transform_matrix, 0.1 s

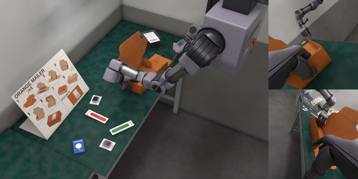R 360 -284 831, 3 4 -100, 46 89 5, 71, tips 15 -12 123, 26 105 125, 5 43 74, -11 40 66, -27 37 60. L 479 74 815, -4 -21 -98, 20 96 -21, 3, tips 16 -41 123, 22 -60 125, 5 -58 124, -12 -56 121, -30 -56 109. Base. Camera -282 1145 2112, 40 -58 -71, -82 -57 0
right matrix: -0.887 0.461 0.028 0.360 0.462 0.886 0.037 -0.284 -0.008 0.045 -0.999 0.831; gripper: 0.071; thumb: 0.015 -0.012 0.123; index: 0.026 0.105 0.125; middle: 0.005 0.043 0.074; ring: -0.011 0.040 0.066; little: -0.027 0.037 0.060
left matrix: -0.978 0.204 -0.037 0.479 0.208 0.956 -0.206 0.074 -0.006 -0.209 -0.978 0.815; gripper: 0.003; thumb: 0.016 -0.041 0.123; index: 0.022 -0.060 0.125; middle: 0.005 -0.058 0.124; ring: -0.012 -0.056 0.121; little: -0.030 -0.056 0.109
base: 0.000 0.000 0.000

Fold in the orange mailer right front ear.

right matrix: -0.890 0.456 0.020 0.372 0.457 0.889 0.032 -0.268 -0.003 0.038 -0.999 0.834; ring: -0.012 0.040 0.067
left matrix: -0.978 0.204 -0.041 0.477 0.209 0.957 -0.203 0.074 -0.002 -0.207 -0.978 0.809; gripper: 0.000; thumb: 0.017 -0.065 0.112; index: 0.021 -0.044 0.119; middle: 0.005 -0.049 0.121; ring: -0.012 -0.052 0.120; little: -0.029 -0.055 0.109
